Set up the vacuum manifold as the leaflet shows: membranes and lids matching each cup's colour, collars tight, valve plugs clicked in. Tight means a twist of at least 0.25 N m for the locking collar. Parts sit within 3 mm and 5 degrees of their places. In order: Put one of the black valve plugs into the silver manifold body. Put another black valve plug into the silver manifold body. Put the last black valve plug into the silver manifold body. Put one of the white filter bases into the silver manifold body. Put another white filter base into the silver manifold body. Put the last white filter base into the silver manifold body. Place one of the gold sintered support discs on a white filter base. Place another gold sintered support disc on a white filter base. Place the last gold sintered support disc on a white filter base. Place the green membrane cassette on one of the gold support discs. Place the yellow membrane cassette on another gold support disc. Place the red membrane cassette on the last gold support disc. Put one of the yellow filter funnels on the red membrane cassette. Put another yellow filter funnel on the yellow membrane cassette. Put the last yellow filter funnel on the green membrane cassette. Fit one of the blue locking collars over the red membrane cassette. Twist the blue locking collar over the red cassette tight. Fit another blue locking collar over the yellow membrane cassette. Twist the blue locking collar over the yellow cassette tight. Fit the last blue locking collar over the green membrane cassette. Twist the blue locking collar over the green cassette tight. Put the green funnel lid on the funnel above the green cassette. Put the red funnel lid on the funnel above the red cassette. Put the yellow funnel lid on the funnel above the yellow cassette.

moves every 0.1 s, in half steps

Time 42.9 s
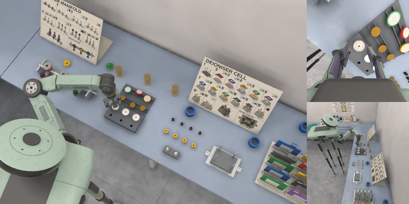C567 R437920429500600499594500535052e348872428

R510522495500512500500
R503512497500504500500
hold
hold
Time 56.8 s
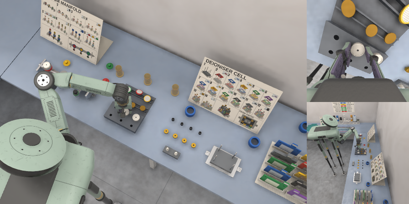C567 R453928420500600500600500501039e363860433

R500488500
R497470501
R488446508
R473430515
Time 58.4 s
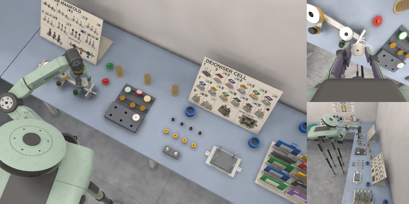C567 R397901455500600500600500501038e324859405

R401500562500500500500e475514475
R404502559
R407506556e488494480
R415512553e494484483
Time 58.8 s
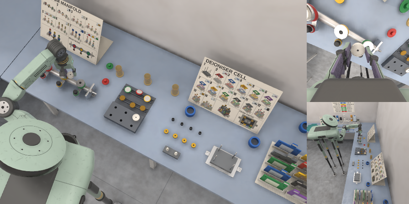C567 R376901467501600499600499501038e320861400

R431516546e495494490
R448520534
R468522522
R485520511
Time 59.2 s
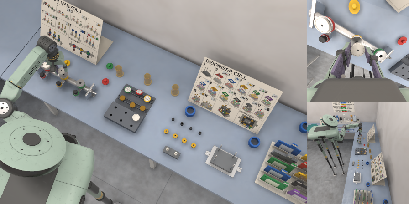C567 R364905475501600499600499501038e319861398

hold
hold
hold
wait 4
R500502500
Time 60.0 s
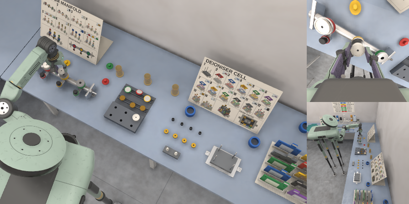C567 R364907475500600500600500501038e319862399

R500506500
R501510498
R501512498
R500512500
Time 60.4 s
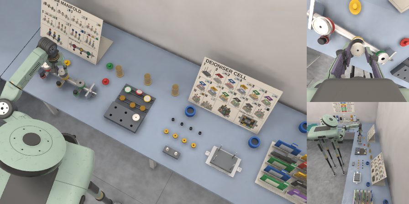C567 R364908475500600500600500501038e318863398

R500510500
R500514500
R500500500
hold
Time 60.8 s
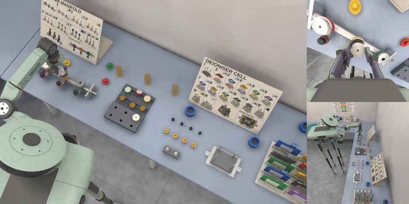C567 R364909475500600500600500501038e318863398

hold
R500500500
hold
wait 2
R500494500
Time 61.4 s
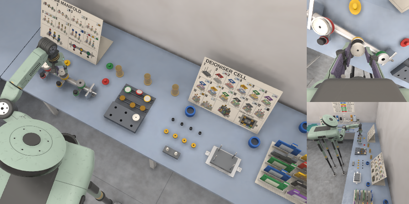C567 R364909475500600500600500501038e318863398

R500488500
R500490500
R500496500
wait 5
R500502500
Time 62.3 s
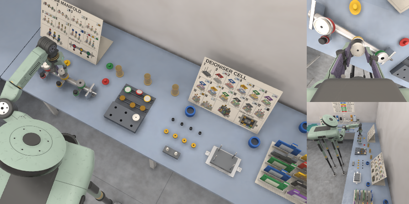C567 R364907475500600500600500501038e319862399

R501506498
R501508498
R500510500
R500512500
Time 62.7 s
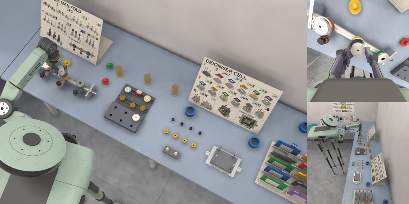C567 R364909475500600500600500501038e318863398

R500512500
R500500500
hold
hold
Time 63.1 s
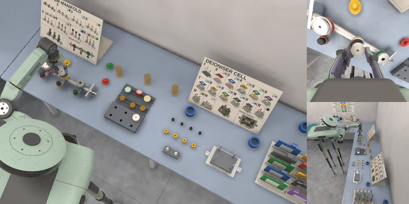C567 R364909475500600500600500501038e318863398

hold
hold
hold
hold
R500502500
R500504500
R500508500
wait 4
R500506500
hold
R498508499
hold
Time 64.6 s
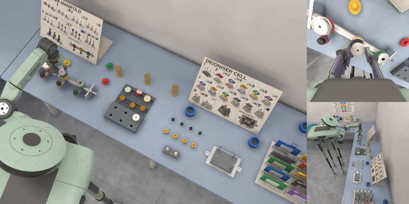C567 R364909475500600500600500501038e318863398

R499506502
hold
hold
R501508503
R504508501
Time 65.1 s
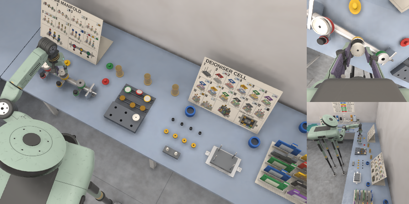C567 R364909475500600500600500501038e319863399

R503508499
R503506499
hold
R501508496
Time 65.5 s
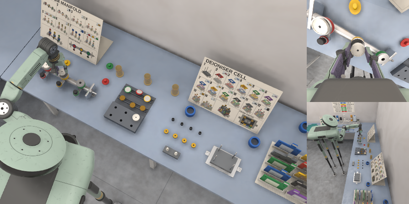C567 R364909475500600500600500501038e318863399

R500508494
R500508496
R498506499
R496508500
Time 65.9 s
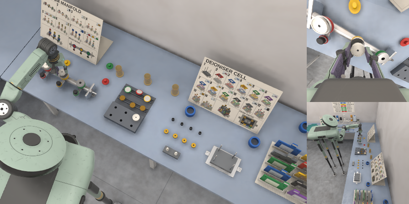C567 R364909474501600500600499501038e318863398

R495508502
R493508502
R494506504
R493508506
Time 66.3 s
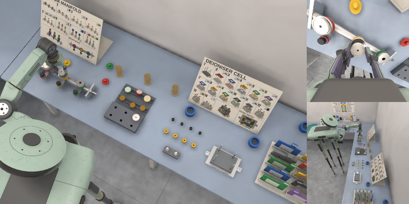C567 R364909475501600500600499501038e318863398

R498508506
R500508504
R503506503
R505508504
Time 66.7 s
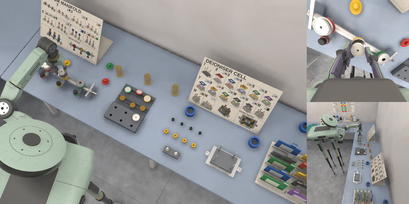C567 R364909475500600500600500501038e319863399

R505508504
R502504501
R501500498
R499502497
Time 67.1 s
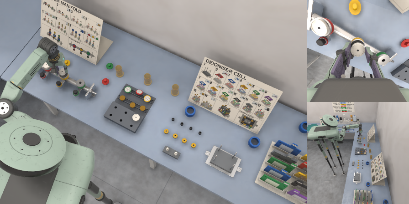C567 R364910475500600500600500501038e319863399

R498506499
R500506500
R500506500
R500508500
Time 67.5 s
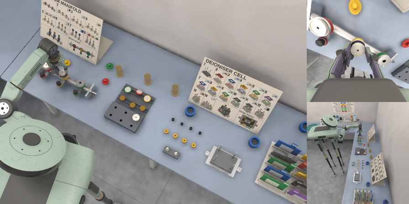C567 R364911475500600500600500501038e318864399

R500508500
R500508500
R500506500
R500506500
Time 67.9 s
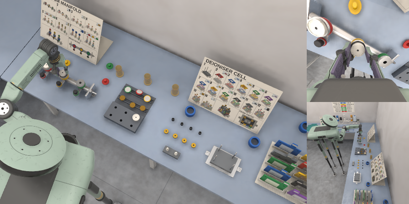C567 R364913475500600500600500501038e318865399

R500506500
R500508500
R500508500
R500506500
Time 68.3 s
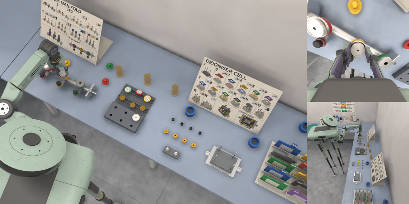C567 R364914475500600500600500501038e318866399

R500508500
hold
R500508500
R500510500499500502500
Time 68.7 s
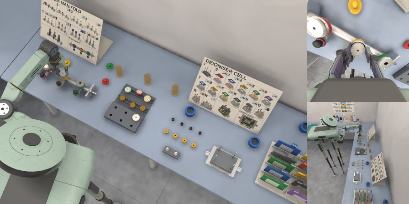C567 R364914475500600500600500501039e318866399

R500508500
hold
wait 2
R500500500500500500500
hold
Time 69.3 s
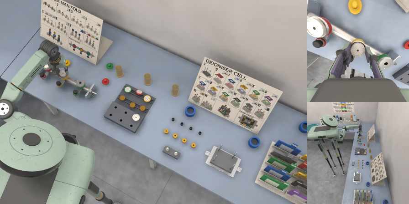C567 R364914475500600500600500501038e318866399

hold
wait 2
R500500500500500500513
hold
hold
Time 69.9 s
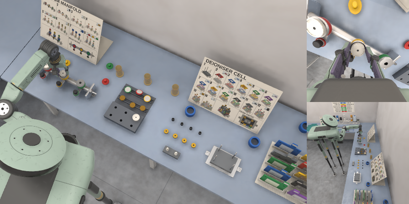C567 R364914475500600500600500501045e318865399

hold
hold
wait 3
R500488500
R505474498
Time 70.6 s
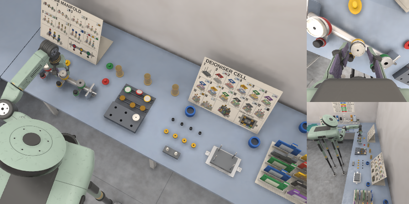C567 R364913475500600500600500501052e318865399

R528462483
R556460466500502500500
R579468451
R591480443500502500500
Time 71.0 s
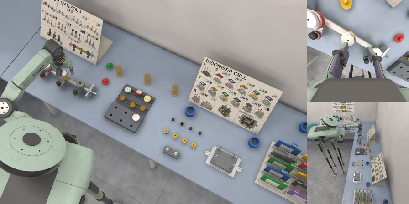C567 R375906469499600501600501500052e320860399

R596490441498504499500
R596494441498504499500
R598498441
R599500440499502497500
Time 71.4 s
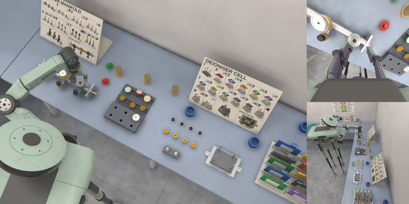C567 R395904456499600501600501498052e324857403

R599502440498504499500e535478531
R596504441e543474534
R599508440500504500500e548476538
R599510440e551500550
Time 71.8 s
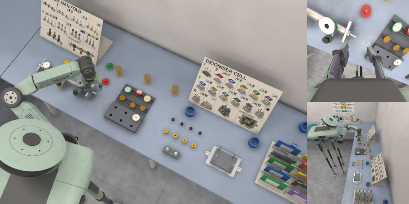C567 R416905444499600501600501496052e333851410

R599512440499502497500e559518559
R595514443499502497500
R593516442499504497500
R596518441e583518558
